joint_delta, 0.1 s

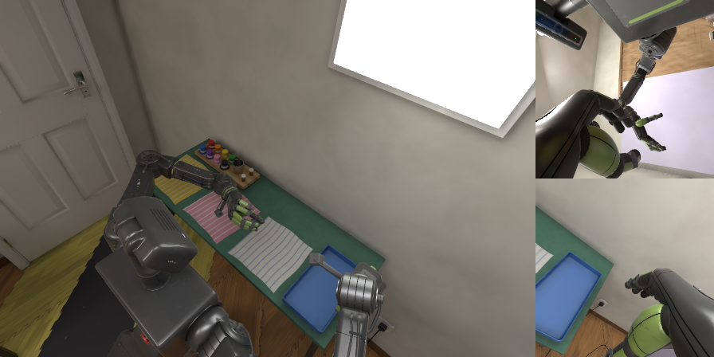R joints 30 119 3 118 114 -74 27, 338 -372 354, 0 0 -100, 100 0 0, 96, tips 15 -12 123, 21 106 124, 4 106 125, -13 107 122, -28 104 102. L joints 88 48 -92 116 21 43 10, 345 -37 312, 23 -97 -9, 82 24 -51, 31, tips 15 -24 124, 24 -70 125, 6 -70 125, -10 -40 67, -21 -39 59. Torso joints 332. Base. Camera -57 -393 1076, 54 44 -72, 67 -74 5

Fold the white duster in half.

R505496493506494503503500 L467464519497639347515501t500500500i500500500m500500500r500500500l501500500 T504
